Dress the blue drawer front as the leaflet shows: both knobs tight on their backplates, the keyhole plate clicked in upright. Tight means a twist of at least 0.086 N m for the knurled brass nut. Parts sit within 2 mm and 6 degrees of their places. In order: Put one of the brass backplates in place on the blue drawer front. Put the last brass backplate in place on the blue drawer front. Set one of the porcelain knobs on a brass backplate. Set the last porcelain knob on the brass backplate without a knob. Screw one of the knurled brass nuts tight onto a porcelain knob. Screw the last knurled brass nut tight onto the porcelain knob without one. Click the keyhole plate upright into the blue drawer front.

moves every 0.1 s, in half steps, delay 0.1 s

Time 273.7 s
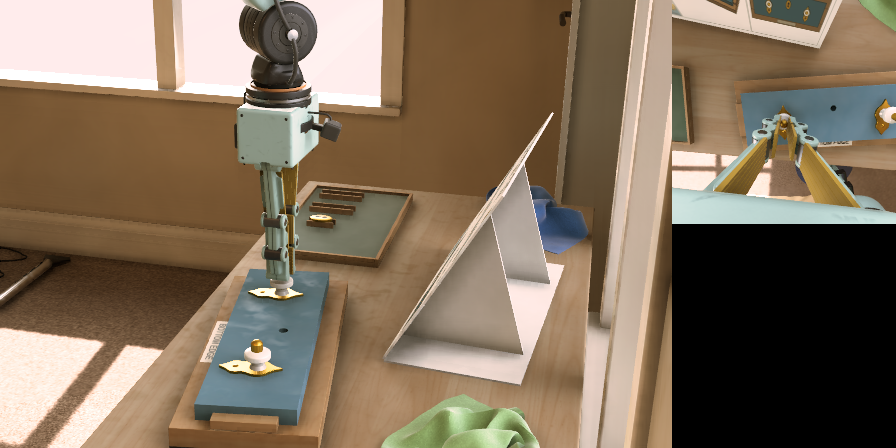C522 R480653594501600499465500406014e435461574

R503500500503578502500
R503500500501580498500
R501500498498580496500
R502500501498578499500
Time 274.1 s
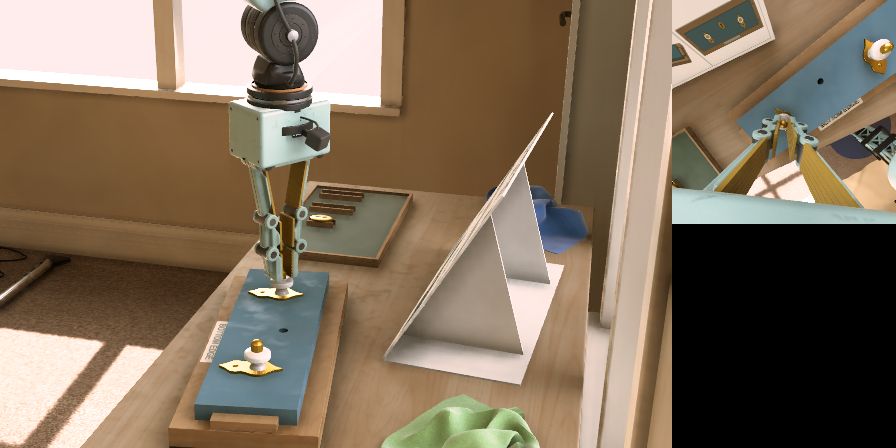C522 R480653594500600500418500442014e436461574

R502500501502580501500
R502500501503580500500
R501500498500582497500
R501500498498582499500
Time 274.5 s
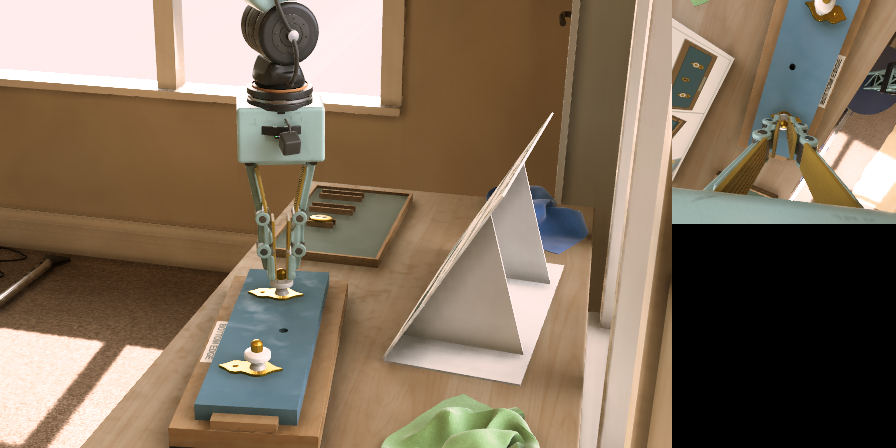C522 R480653594500600500400500498014e436461574

R500500500502584501500
R500500500502584501500
R500500500500584500500
R500500500500584500500
